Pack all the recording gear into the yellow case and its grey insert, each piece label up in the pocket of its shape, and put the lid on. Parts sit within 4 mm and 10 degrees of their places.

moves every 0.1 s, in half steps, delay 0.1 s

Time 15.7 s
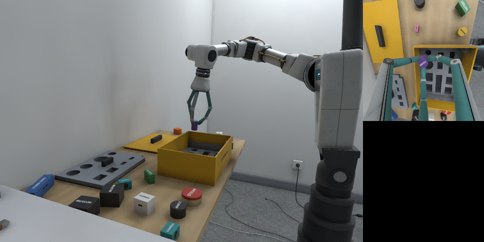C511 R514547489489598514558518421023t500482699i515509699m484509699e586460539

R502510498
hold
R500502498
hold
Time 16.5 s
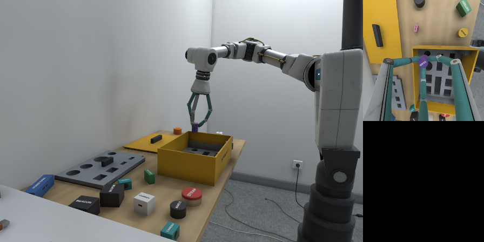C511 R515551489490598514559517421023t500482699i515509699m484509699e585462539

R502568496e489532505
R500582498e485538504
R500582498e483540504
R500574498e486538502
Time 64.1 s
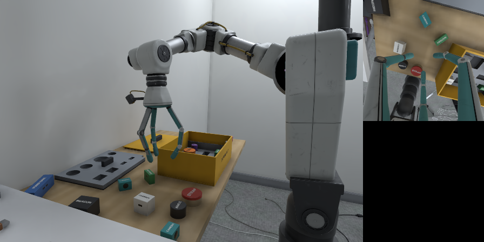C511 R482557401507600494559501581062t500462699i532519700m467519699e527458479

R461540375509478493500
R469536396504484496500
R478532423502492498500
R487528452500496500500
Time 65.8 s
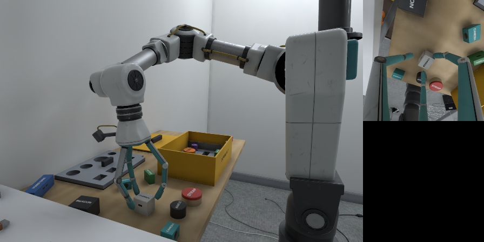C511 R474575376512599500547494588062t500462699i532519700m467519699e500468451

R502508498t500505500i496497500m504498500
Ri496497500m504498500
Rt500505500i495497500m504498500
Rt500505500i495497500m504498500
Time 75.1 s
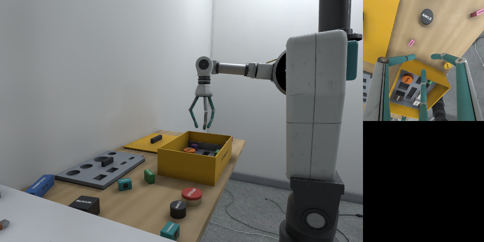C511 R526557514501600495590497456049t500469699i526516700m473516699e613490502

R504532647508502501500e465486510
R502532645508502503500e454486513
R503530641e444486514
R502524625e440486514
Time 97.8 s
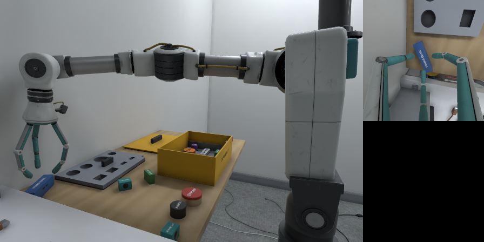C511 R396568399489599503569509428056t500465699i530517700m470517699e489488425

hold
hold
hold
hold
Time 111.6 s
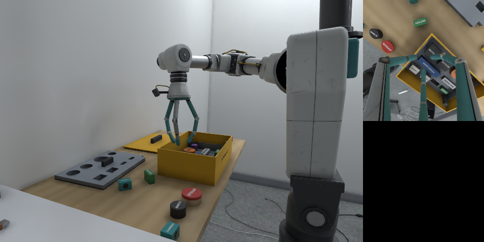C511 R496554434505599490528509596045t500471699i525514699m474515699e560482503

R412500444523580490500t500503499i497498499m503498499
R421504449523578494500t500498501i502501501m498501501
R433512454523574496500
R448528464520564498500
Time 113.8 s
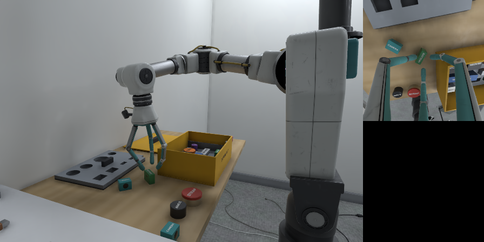C511 R474572421511599506586488549043t500472700i524514700m476514700e522480483

R502534498
R502520498
R502510498t500503500i497498500m503498500
Rt500506500i495497500m505497500
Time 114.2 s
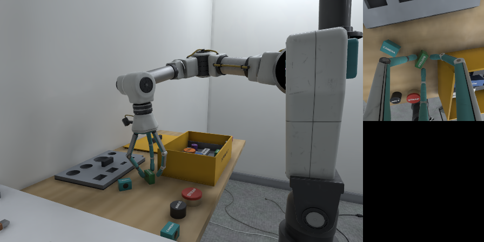C511 R474578422511599506586488549042t500472700i524514700m476514700e522484483

R500500496i495497500
Rt500506500i495497500m505497500
Rt500506500i495497500m505497500
Rt500506500i495497500m505497500
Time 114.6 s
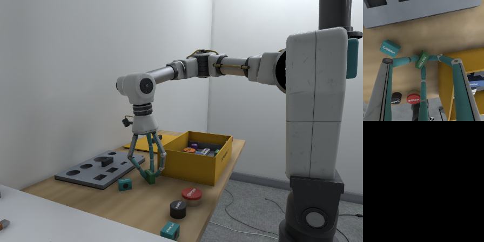C511 R474578421511599506586488549029t500479700i518510700m482510700e521484483

R502498498t500500499i499500499m505497499
Rm506496499
Rt500500499
R500498498t500501500m501499500
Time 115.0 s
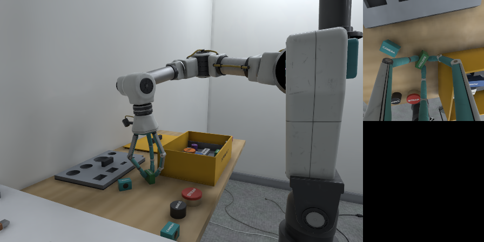C511 R474578421511599506586488549025t500478700i516510699m486509700e522484483

Rt500505499i495496499m504497498
Rt500509497i491494497m508494496
Rt500508498
R500490498t500508498m508494497
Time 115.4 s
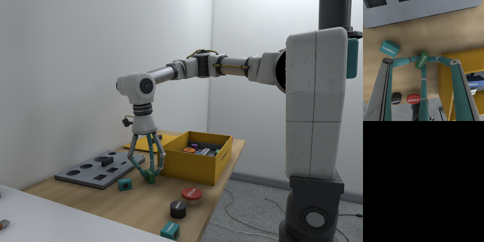C511 R474578421511599506586488549020t500480699i512508698m489509699e522484483

R502478498i496496499m506493498
R502448498i497496499
R502418496m504493498
R500388496e516440502
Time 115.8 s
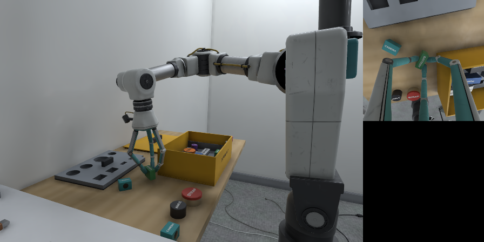C511 R474573422511599506586488549019t500479699i511508698m490508699e522483483

R504374498500502500500e520436502
R517386506500508500500
R536412518500514500500i498495499m503492498
R566446539500526500500
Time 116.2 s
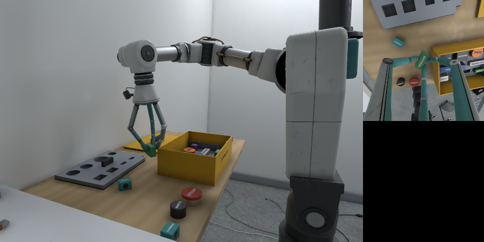C511 R475553422510599506588488547019t500479699i511508698m490508699e526472484

R594472557500540498500
R615488569500552498500
R623494574500560498500e641508570
R626496576500564498500
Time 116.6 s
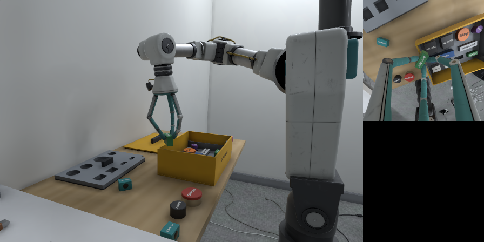C511 R492548432511599503596488524019t500479699i511508698m489507699e541470493

R629498575500566498500
R629498575500564498500
R627498574502562498500
R619498569502552498500i499495499m503493498
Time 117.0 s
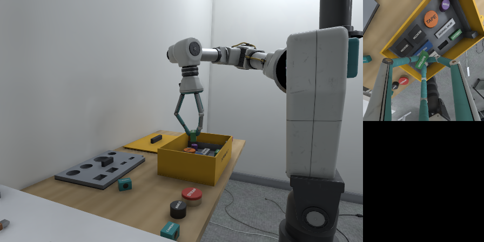C511 R514548446511599498598488485019t500479699i511508698m489507699e570474504

R608498562502540498500
R583500547500526498500
R559502533500514498500
R532506518
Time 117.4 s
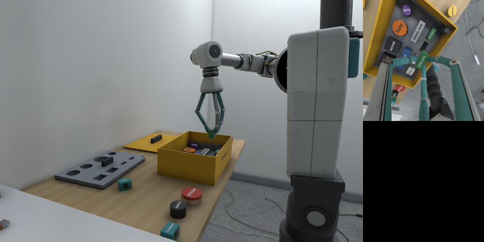C511 R532548457510599495592489462019t500479700i512507698m489507699e598482505

R515510506
R506510501
R502508498
R500506498
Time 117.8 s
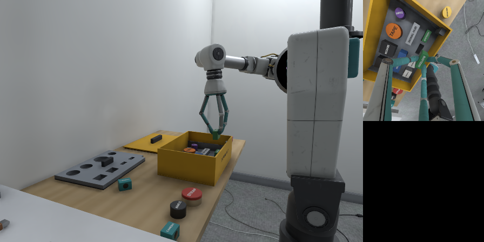C511 R535550459511599495591488461019t500479700i512507698m489507699e604485504

R500502496
hold
hold
R500506496502502500500
R502518496502504502500i500495499m502493498
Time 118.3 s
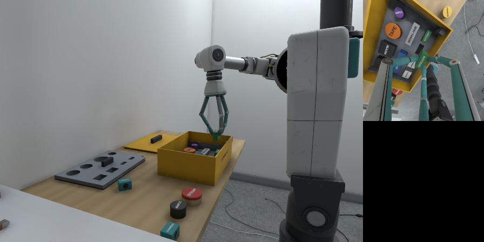C511 R535551459511599495591488461019t500479700i512507698m489507699e604485504

R502542496502506502500
R502562498502506504500
R500572498
R500574496
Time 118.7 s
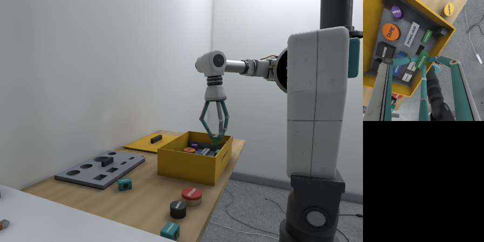C511 R535558459510599496590489458019t500479700i512507698m490507698e605487504

R502566496
R502556496e504504500
R500540498e504502498
R500526498
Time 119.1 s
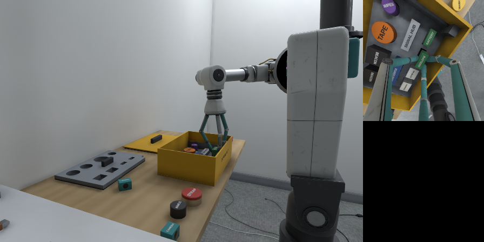C511 R535570459510599496590490458019t500479700i512507698m490507698e605490504

R500516496
hold
hold
hold
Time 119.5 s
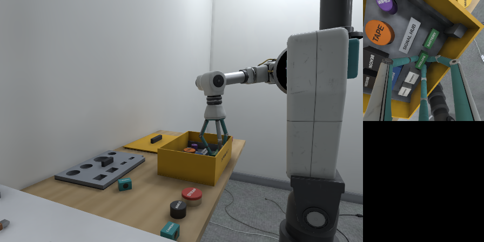C511 R535574459509600496590490458019t500479700i512507698m490507698e605490504

R500502498
R500504498
R500508498
R500510496
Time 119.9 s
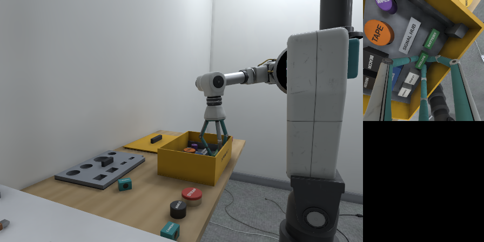C511 R535575459509600496590490458019t500479700i512507698m490507698e605490504

hold
R500504498t500507498i499497499m501495499
Rt500502499i500499500m500498500
Rt500499500i501500500m499500500
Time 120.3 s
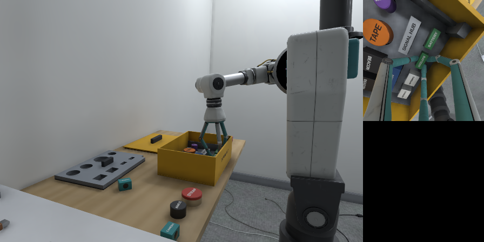C511 R535577459509600496590490458020t500478700i512507698m489508698e604490504

Rt500499500i502500500m499501500
Rt500498500i502501500m498501500
Rt500498500i503501500m497501500
Rt500494500i507504500m493503500
Rt500494500i507504501m491504500
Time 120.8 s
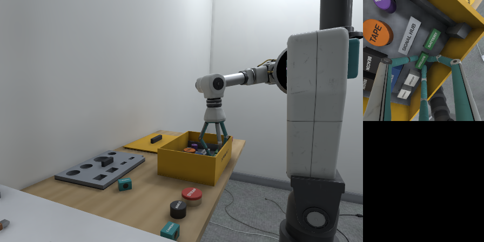C511 R535577459509600496590490458024t500476699i514508698m487509699e604490504

Rt500494500i506503501m493503501
Rm496501501
hold
R502490496t500498501m499500500
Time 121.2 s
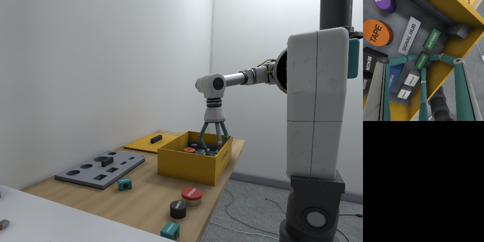C511 R535577459509600496590490458040t500470699i522512699m478513700e604490504

R502478496t500499501i501501500
R500452496t500501500
R498434496t500504500
R491436489502500500500t500505500
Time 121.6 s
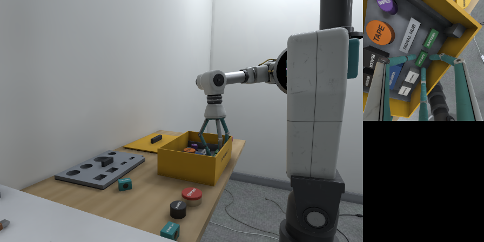C511 R535572459509600496590490458042t500470700i522513699m478513700e605490504

R480452480506498501500
R456474461510496501500
R434488444516496504500t500497500i502501500m497502500
R419496431518496504500t500492500i506504500m493504500e341450503
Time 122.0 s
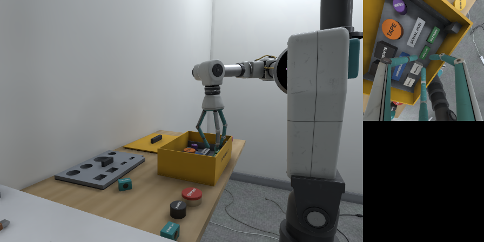C511 R530564455508600500591493459039t500474700i523513699m478513700e599486505

R417498429519494506500i506503500
R430500440515496506500
R448502456
R473508475504498502500
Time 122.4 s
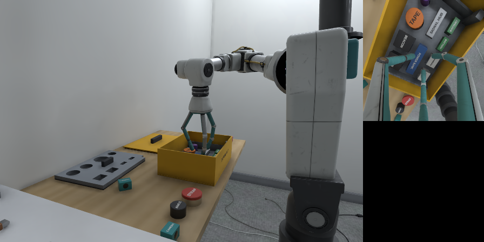C511 R516564445505599511592499461054t500466700i529516699m471517700e570477504

R487510487
R497512494
R500508496
R500506498
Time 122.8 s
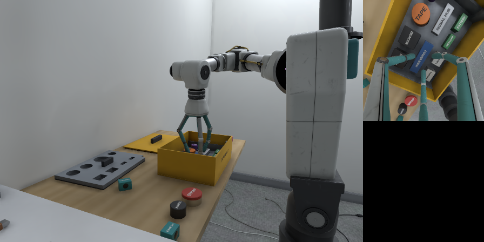C511 R514567443505599512592500461054t500466700i529516699m471517700e563477503

hold
hold
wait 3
R502504496
R502512496
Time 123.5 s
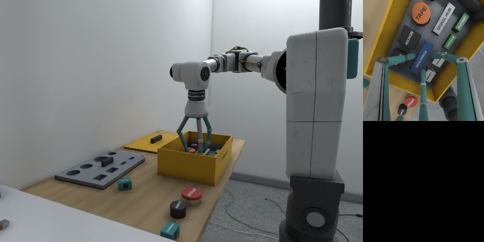C511 R513567443505599512592500462054t500466700i529516699m471517700e563478503

R502522496
R500528496
R500528496
R500524498
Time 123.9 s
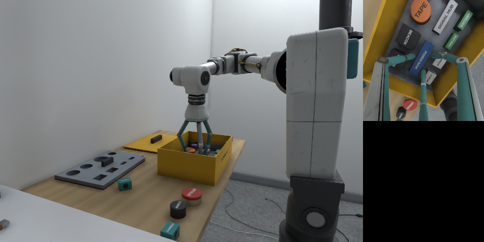C511 R514572443505599512592500462054t500466700i529516699m471517700e562479503

R500514496
R500506498
hold
hold
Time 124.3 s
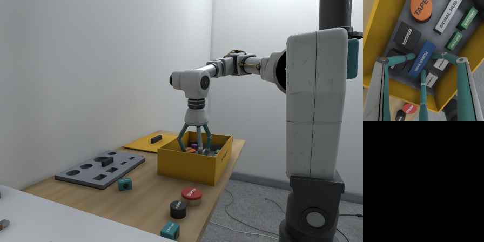C511 R514574443505599512592500462054t500466700i529516699m471517700e561481503

Rt500504500i498499500m503498500
Rt500506500i496498500m504497500
Rt500506500m504497500
Rt500506500i496498500m505498500
Rt500501500i496498500m505498500
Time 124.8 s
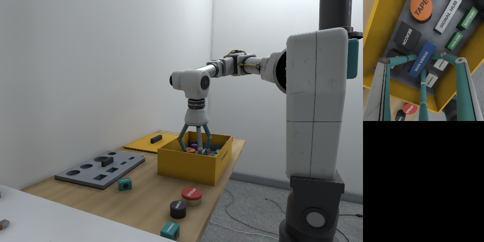C511 R514574443505599512592500462045t500472700i526515699m475514700e561481503

Ri496498500m505497500
Ri496498500m504497500
Ri501500500m505496499
Rm505496499
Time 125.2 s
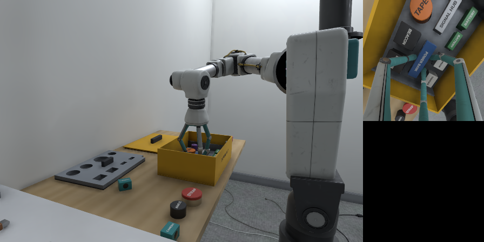C511 R514574443505599512592500462039t500472700i522513699m479513700e561481503

hold
Rt500502499i500499500m501499499
Rt500507498i494496498m505496498
Rt500511497i488493497m511493496
Rt500513497i486492496m514490495
Ri490493497
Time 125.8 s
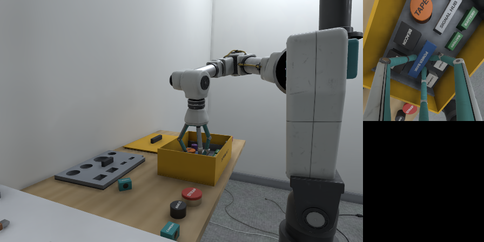C511 R514574443505599512592500462033t500473699i518512698m484512699e561481503

R502498496500500502500t500513497i494493498m508490497
R502496496498500502500t500512497i496492498
R502490498494500503500i497492498m506489497
R500486500490500503500
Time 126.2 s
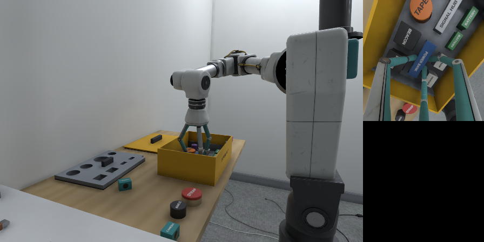C511 R514574443504599511592501462030t500473699i516511698m486511698e562481503

R500482500487502505500
R500482500487502505500i497492498m505488497
R502484498489502505500
R502486498492502503500
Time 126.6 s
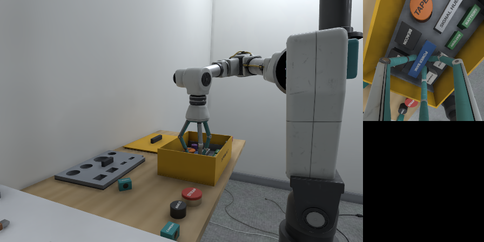C511 R514572442502600504592500461030t500473699i516511698m486511698e569482505

R500488498494500503500
Ri498492499m504488497
hold
hold
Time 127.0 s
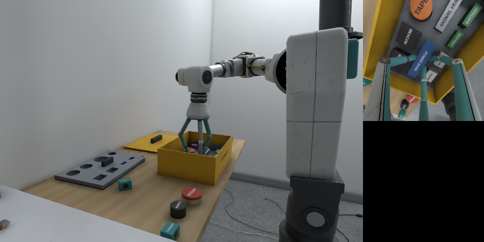C511 R513571442500600500592500461030t500472699i517510698m485510698e573483505

R502498496500500502500
R502502496i499492498
R502510496500500504500
R502516498e514506502
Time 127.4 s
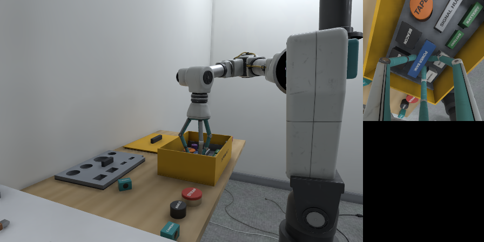C511 R514571442499600500592501461030t500472699i517510698m485510698e574483505

R500520498e512506503
R500520498e508506503
R500516498i500491499e504508500
hold
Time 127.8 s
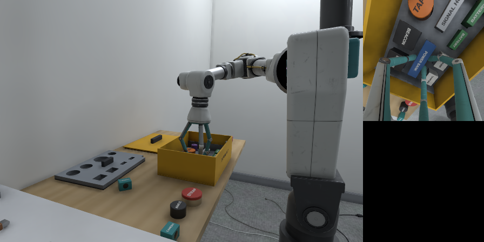C511 R514575442498600500592502461030t500472699i517510698m485510698e574484506

R500500496
hold
hold
hold
